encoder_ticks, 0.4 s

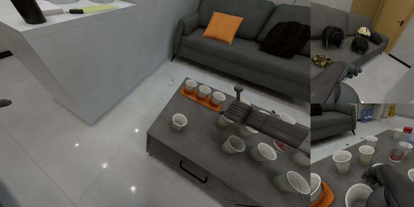R joints 89 70 -78 103 31 -91 155, 599 -506 550, 50 -13 -86, -26 -97 0, 86, tips 15 -4 125, 21 97 126, 4 97 126, -12 98 122, -27 96 106. L joints 7 145 35 144 -101 98 28, 500 321 825, 80 22 -56, 27 -96 0, 96, tips 15 12 123, 21 -106 124, 4 -106 125, -13 -107 122, -28 -104 102. Torso joints 20. Base. Camera 327 -16 1030, 61 -15 -78, -14 -99 8
3057,2840,1159,3221,2403,1010,3806,86,15,-4,125,21,97,126,4,97,126,-12,98,122,-27,96,106,2130,3703,2446,3682,901,3169,2369,96,15,12,123,21,-106,124,4,-106,125,-13,-107,122,-28,-104,102,20,0,0,2048

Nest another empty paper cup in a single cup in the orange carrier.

3023,2824,1151,3196,2379,1039,3832,59,15,10,125,21,83,126,4,82,126,-12,84,122,-27,86,109,2131,3703,2446,3683,902,3169,2369,96,15,12,123,21,-106,124,4,-106,125,-13,-107,122,-28,-104,102,20,0,0,2048
